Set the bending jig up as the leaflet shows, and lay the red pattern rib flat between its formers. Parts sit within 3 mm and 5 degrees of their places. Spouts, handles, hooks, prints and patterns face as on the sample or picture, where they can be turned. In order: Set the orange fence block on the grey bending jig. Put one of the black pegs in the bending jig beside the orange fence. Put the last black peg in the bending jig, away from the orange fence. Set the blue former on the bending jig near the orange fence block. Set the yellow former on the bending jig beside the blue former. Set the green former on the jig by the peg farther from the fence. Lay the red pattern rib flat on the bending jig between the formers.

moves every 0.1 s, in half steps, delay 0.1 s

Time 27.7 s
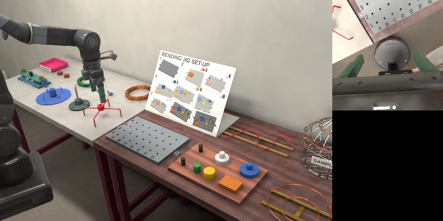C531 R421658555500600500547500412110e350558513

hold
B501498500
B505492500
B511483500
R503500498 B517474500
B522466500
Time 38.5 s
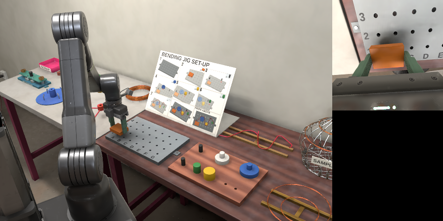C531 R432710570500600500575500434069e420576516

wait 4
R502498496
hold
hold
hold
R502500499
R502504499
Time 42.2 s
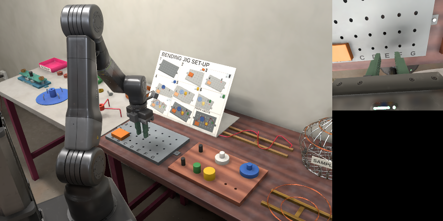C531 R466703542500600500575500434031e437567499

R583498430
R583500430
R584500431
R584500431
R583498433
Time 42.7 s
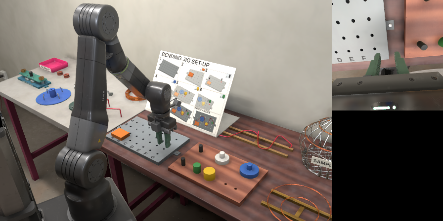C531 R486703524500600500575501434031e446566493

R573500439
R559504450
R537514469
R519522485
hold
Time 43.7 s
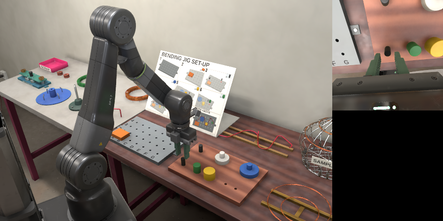C531 R502706511500600500575500434031e458569490

R499540498
R500542500
R500532500
R497516499
hold
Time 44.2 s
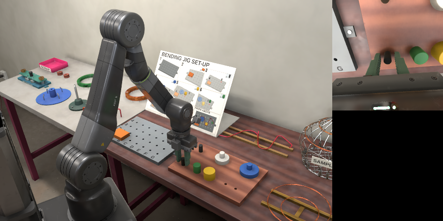C531 R502715511500600500576500434031e463573495

hold
R499498498502500499469
hold
hold
hold
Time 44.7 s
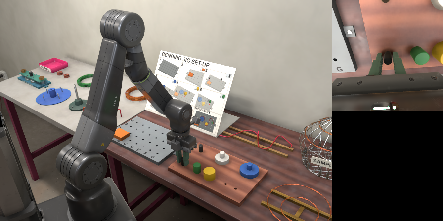C531 R502715511500600500576500434015e464573495

hold
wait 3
R499476498
R498450501
R486430511
R469424529
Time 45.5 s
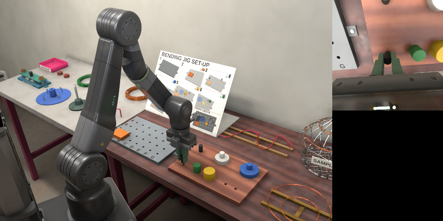C531 R501708512501600500576500434015e457568490

R447442551
R430468569
R422488579
R422496581
R420500582
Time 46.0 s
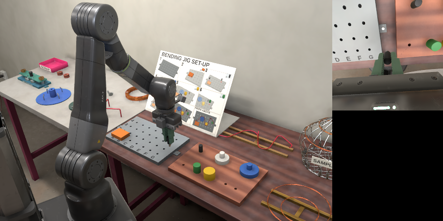C531 R485697529501600500575499434015e443565491

R419500581501500502500
R420502580
R422500581
R422500581
R420502580
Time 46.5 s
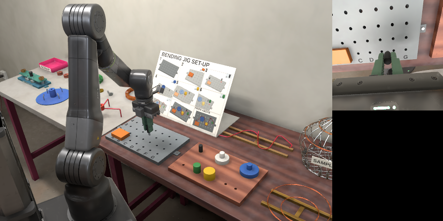C531 R466697549501600500575499434015e435567499

R420500580
R420502580
R422508579
R429516574
R445536555
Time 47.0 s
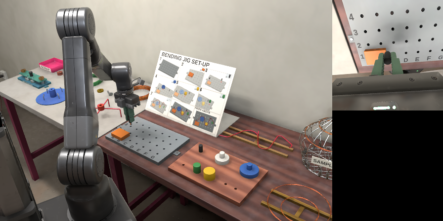C531 R445698571501600500575499434015e426573510

R465554534
R484552515
R496536505
R499518498
hold
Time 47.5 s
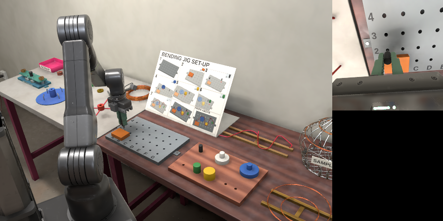C531 R436710581500600500575500434015e422581522

hold
hold
R502500499
R501504497
R501508497
R499510498
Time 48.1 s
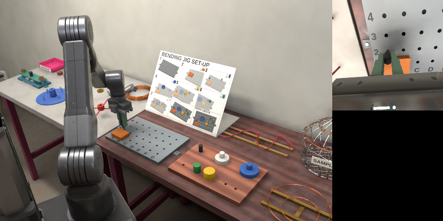C531 R436711581500600500575500434015e422581523

R499508498
R499508498
R501508497
R501508497
R501508497
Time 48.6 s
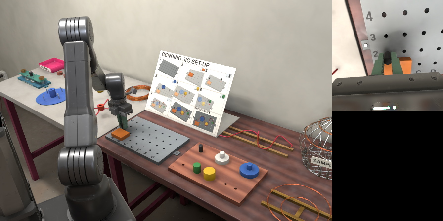C531 R436714581500600500575500434015e421583524

R501508497
R500506500500500500511
hold
hold
R501500497
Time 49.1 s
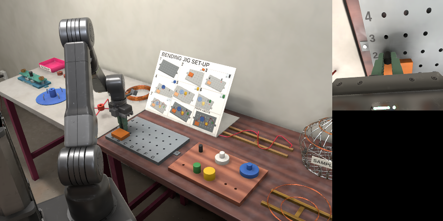C531 R436715581500600500575500434015e421584525

hold
hold
hold
hold
R501470497
R504440495
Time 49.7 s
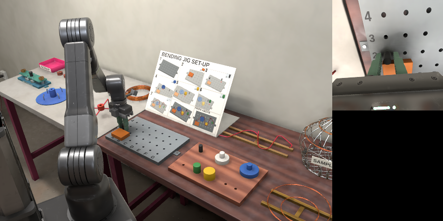C531 R436715580500600500575500434026e421584525

R524418485
R545418474500500500505
R569440460
R586470449
R596490443
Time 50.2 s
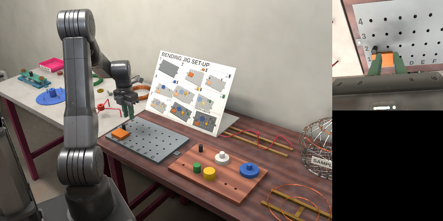C531 R447697574500600501576500434029e426574512

R598498442
R596498443
R596500443
R596500443
R596500443
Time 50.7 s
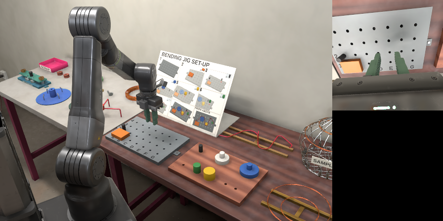C531 R476697557500600500576501434031e441570504

R598498442
R598498442
R596498443
R596498443
R596500443
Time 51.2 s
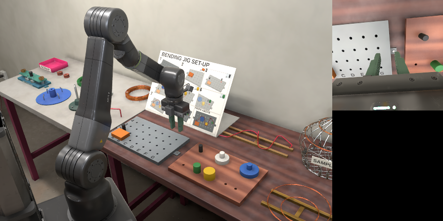C531 R503697541500600500576501435031e454571499

R591506446
R574524457
R552538469
R527542483
R509532492
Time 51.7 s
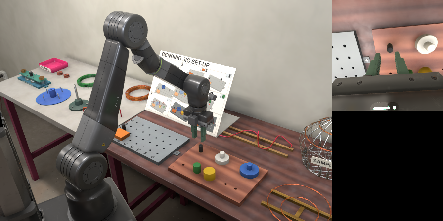C531 R520703531500600500576500434031e465575498

R501516497
hold
R497500499
hold
hold
hold
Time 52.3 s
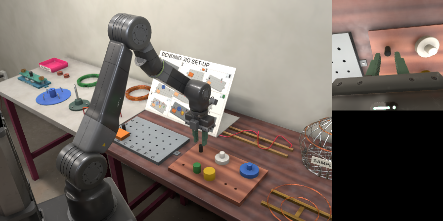C531 R520706531500600500576500434031e468577500

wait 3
R497520499
R498540501
R500542500
R499532498
R498516497
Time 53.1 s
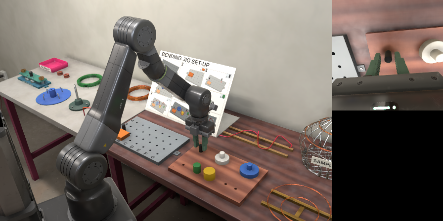C531 R520714531500600500576500434031e471581503

hold
hold
R499498498500500500469
hold
hold
hold
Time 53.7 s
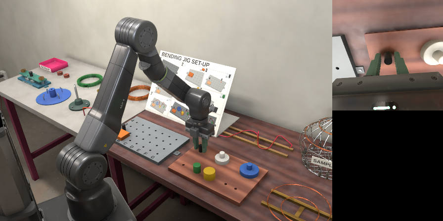C531 R520715531500600500576500434019e472582504

hold
hold
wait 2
R499476498
R496450500
R484430513
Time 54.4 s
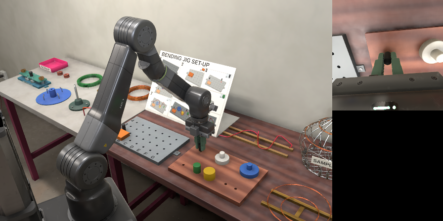C531 R520712531500600500576500434015e471581503

R470424527
R448442548
R431468566
R422486574
R417496575
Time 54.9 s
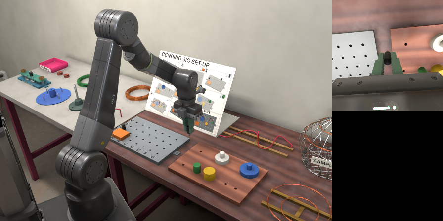C531 R505698545501600500576499434015e456574502

R419506574
R426518569
R443538551
R463552531
R483548514
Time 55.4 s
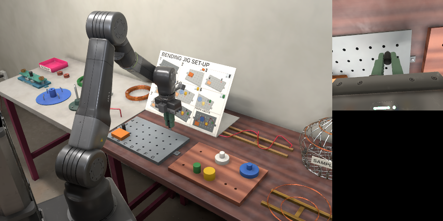C531 R489704561500600500576499434015e450576511

R493536504
R499518498
hold
hold
R499498498
R499500498
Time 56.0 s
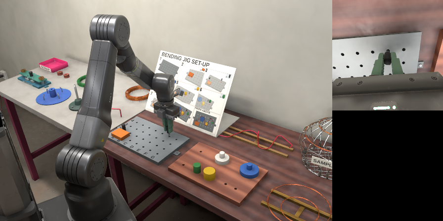C531 R488710563500600500576500434015e450581516

R500502496
R500506496
R501508497
R501508497
R501508497
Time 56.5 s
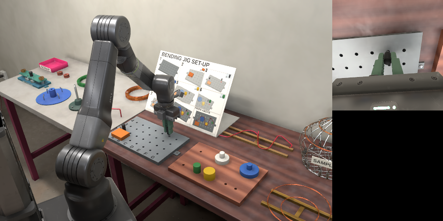C531 R488712562500600500576500434015e451582517

R499508498
R499508498
R499506498
R498508497
R498508497500500500511
